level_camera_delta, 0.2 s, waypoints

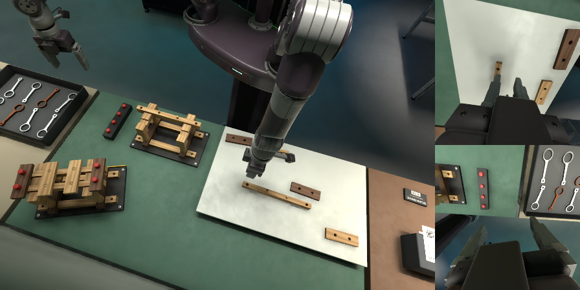R -489 596 629, 0 100 0, -100 0 4, 94. L 158 721 292, -1 100 1, 32 0 95, 30. Base. Camera 819, 5 88 47, 100 -5 0

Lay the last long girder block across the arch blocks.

R500500500500500500500 L544519472499500500500 B500500500
